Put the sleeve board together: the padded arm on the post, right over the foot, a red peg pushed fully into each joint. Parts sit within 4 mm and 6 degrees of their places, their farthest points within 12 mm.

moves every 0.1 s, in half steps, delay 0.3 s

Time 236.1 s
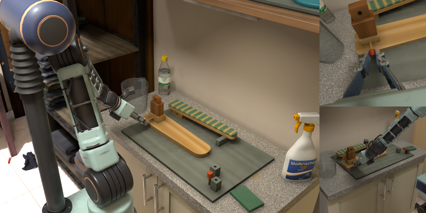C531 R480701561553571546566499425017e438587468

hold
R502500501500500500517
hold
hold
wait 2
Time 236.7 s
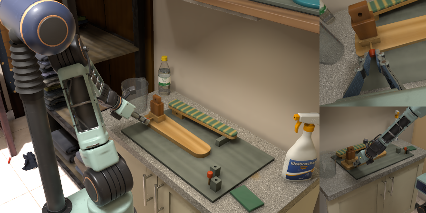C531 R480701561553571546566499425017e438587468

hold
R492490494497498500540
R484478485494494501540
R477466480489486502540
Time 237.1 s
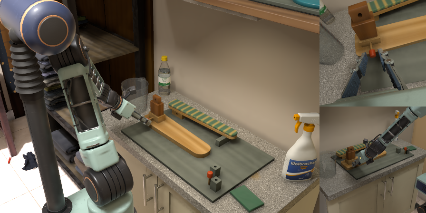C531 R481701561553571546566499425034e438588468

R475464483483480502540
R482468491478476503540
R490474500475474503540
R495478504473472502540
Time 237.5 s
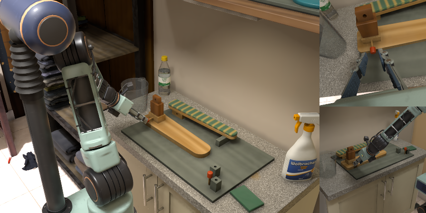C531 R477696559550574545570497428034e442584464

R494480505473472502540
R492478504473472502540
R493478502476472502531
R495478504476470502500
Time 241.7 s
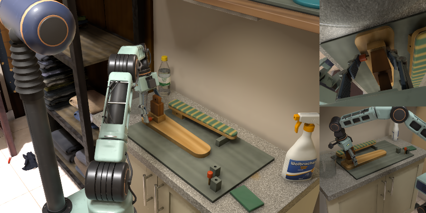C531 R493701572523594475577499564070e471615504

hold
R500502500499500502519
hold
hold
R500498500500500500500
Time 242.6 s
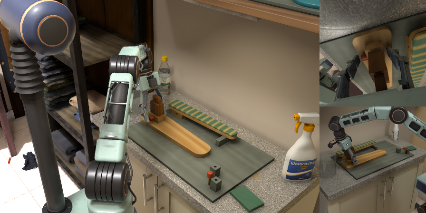C531 R493701573522594474577500564082e471616505

R498488503
R494472508502500501500
R486446515503500502500
R487424518505498504500
R496412512506498505500
R512410504507498508500
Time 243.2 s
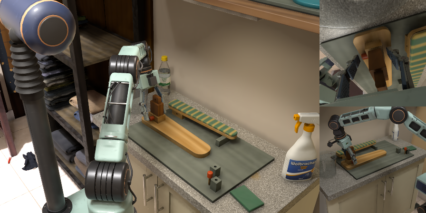C531 R493698573522594475577500564082e471615505

R524408498508498509500
R532414494510498510500
R538436496510498510500
R546460502508498509500
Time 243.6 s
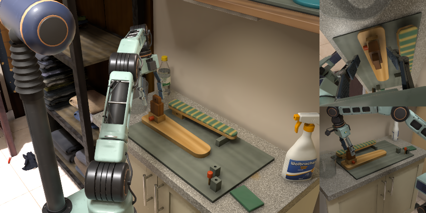C531 R492680576518596480576499565082e472612503

R552494511507498508500
R555522517508498506500
R562546524508498506500
R564562528508498506500
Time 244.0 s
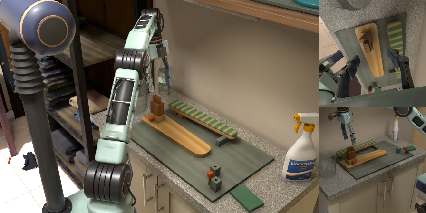C531 R500666576511598487575500566082e478609499

R567570531508498506500
R564568528510498507500
R553564523510498507500
R538560519508498506500
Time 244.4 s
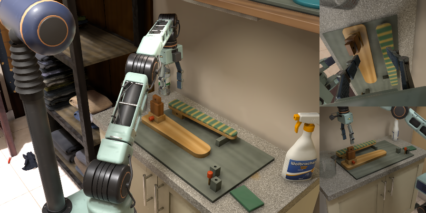C531 R514674580506600493574500567082e486615501

R519542512506498505500
R505524504
R500510500503500500500
hold
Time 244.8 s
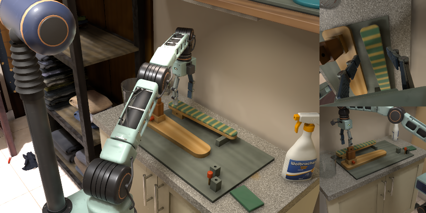C531 R524687585501600498573501569082e495624504

hold
hold
hold
R500510500500500500496
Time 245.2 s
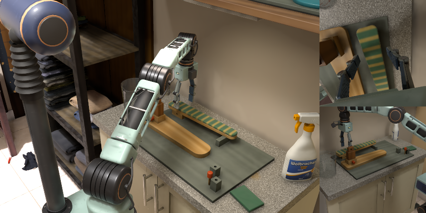C531 R526692586500600500572500569082e496624503

R500520500
R500532500
R500538500
R500532500
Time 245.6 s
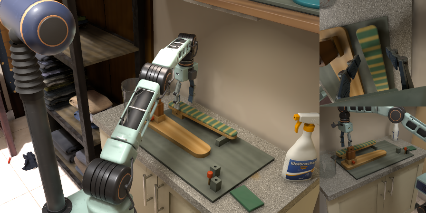C531 R526694586500600500572500569078e496623503

R500522500
R500510500
hold
hold
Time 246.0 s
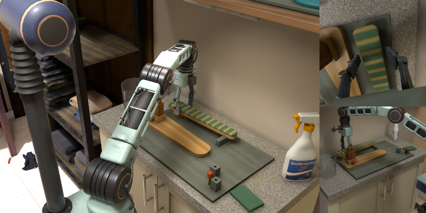C531 R526701586500600500572500569078e496624503

R500500500500500500460
R500500500500500500460
R500500500500500500460
R500500500500500500460
R500500500500500500460
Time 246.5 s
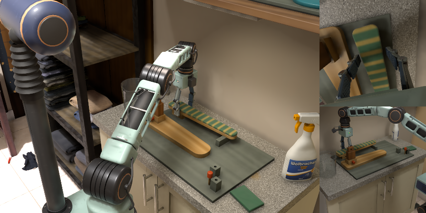C531 R526702586500600500572500569077e496624503

R500500500500500500490
R500500500500500500490
R500500500500500500490
hold
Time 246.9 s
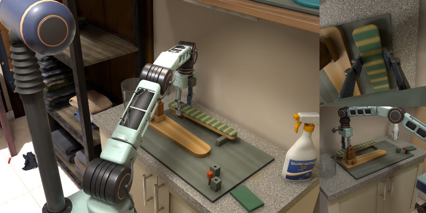C531 R526702586500600500572500569056e496624503

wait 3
R500486500
R500468500
R498440499501502498500
R491420496
R478412486498502499500
R467414477
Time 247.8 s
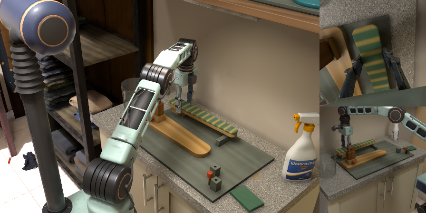C531 R526697586499600501573500569056e496623503

R455416471498504499500
R445420466
R438434463499504502500
R434450458499504502500
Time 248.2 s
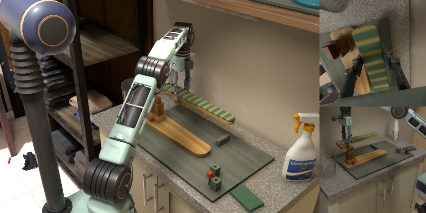C531 R521678583500600501574499567056e493616500

R431466455e456438452
R431478458498502499500
R457496475
R484508488497502500500
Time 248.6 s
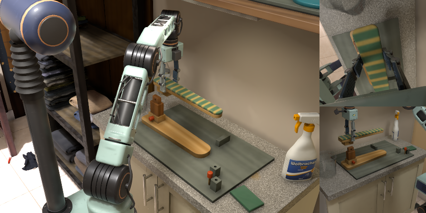C531 R509666576500600502576499565056e486601489

R498510499
hold
R500498500
hold
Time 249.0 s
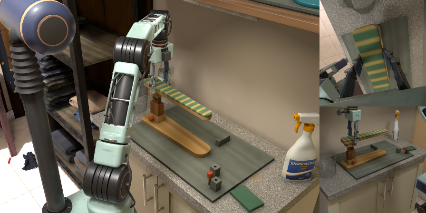C531 R499665569500600501577500564056e480593482

R500500500500500497500
R500502500498500496500
R502504501496500495500
R502506501
R500508500
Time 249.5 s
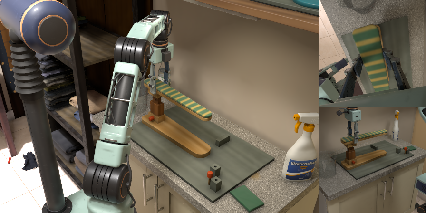C531 R499665569500600501577499564056e480593483

R500512500498500499500
R500516500
R500522500
R500524500
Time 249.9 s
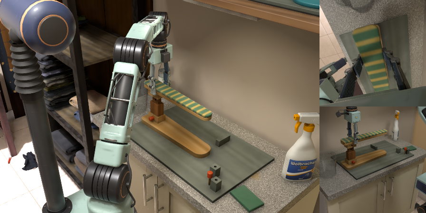C531 R499667570502600500577499564056e479594484

R500528500
R498526499
R498516499
hold
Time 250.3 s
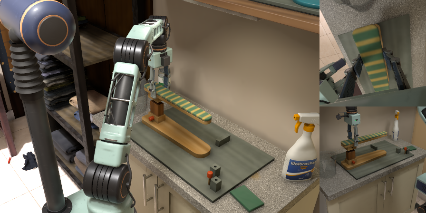C531 R499671570502600499577499564056e479594484

R500500500
hold
R500502500
R500508500
R500514500
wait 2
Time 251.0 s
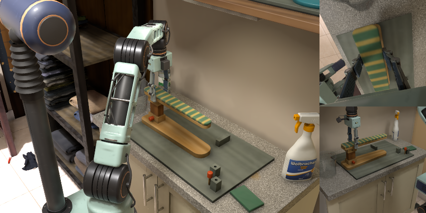C531 R499674569502600499577498564056e480594484

R500510500
R500504500
hold
R500502500
hold
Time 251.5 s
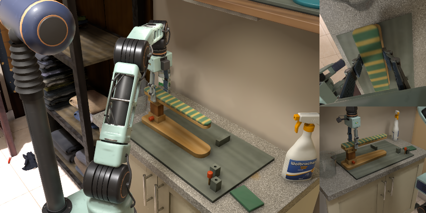C531 R499674569502600499577499564056e480595484

hold
R500500500
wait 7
R500500500500500500521
hold
hold
hold
hold
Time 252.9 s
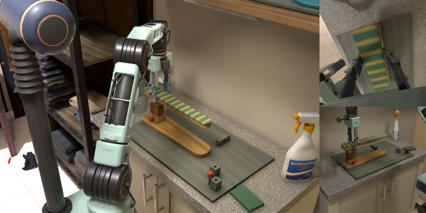C531 R499674569502600499577499564058e480594484

hold
R500488500
R501472498497504500500
R502448491493510500500
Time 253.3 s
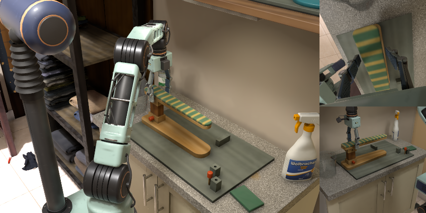C531 R499674569502600499577499564077e480594484

R504436478488514499500
R513450447486518499500
R521474416483524500500
R525484401481526498500
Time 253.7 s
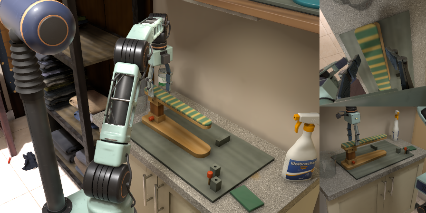C531 R499666568502600496580501560077e479595485

R526486397480526497500
R527490398480526497500
R529494399478526499500
R532498401478528499500
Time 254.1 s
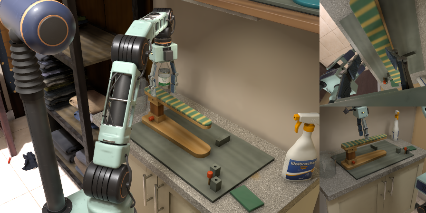C531 R503660553502599485588506547077e479590478

R532504404478528499500
R536512407478526499500
R539518412478526499500
R543524417481526498500
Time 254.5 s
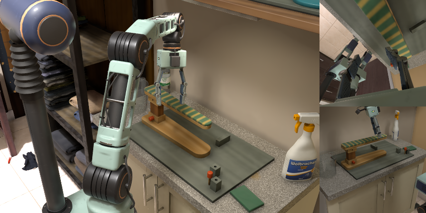C531 R510659528498595469597510524077e479585469

R546532419481524498500
R552538421480524497500
R553544427480526497500
R553548430481526498500
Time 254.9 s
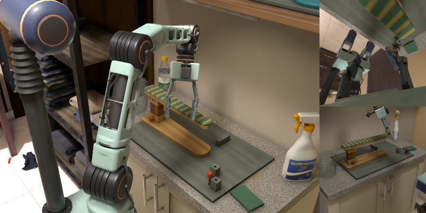C531 R519663509492590456599511503077e481583465

R557552428481524498500
R557554428481524498500
R554552433482524497500e539530527
R545550444482524497500
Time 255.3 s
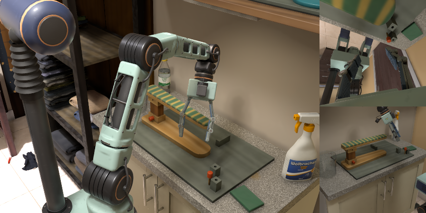C531 R531673492483582446598508482077e487586466

R532548461482524497500
R517538480487518498500
R505526494491510498500
hold
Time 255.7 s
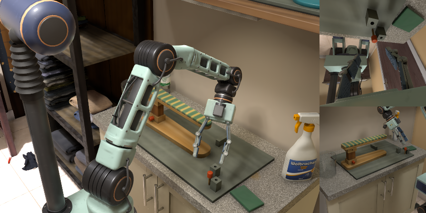C531 R542685478473575439593503463077e497592472

R499502502498502499500
hold
hold
R500510500500498500460
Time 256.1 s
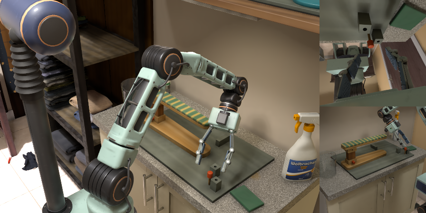C531 R543689477469571437590500456077e501597476

R500518497500498500460
R501526498500498500460
R501528498
R500524500
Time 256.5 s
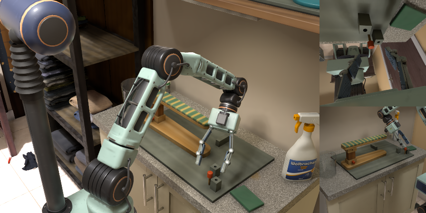C531 R543690477469571437590500456075e501598477

R500516500
R500508500
hold
hold
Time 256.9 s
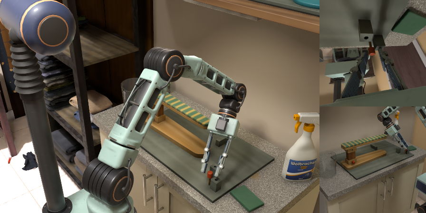C531 R543696476469571437590500457035e503599478

R500500500501500498465
hold
hold
hold
hold
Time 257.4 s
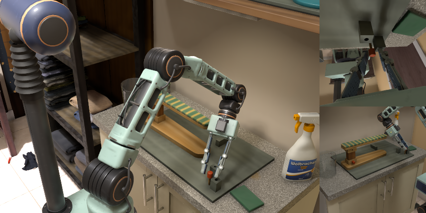C531 R543697476470572437590500457035e503600478

hold
hold
hold
R500486500501500498500
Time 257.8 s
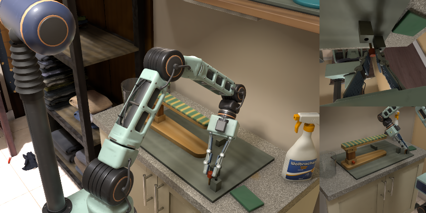C531 R543697476470572437590500457018e503599478

R498472503505502494500
R485464516512502487500
R470464533517500480500
R451474551520500477500
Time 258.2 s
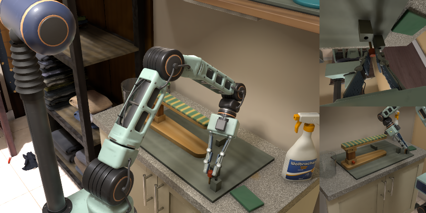C531 R543696476470572437590499457018e502599478

R439486564524502475500
R436492572524502475500
R437494570524502475500
R437494570525502474500
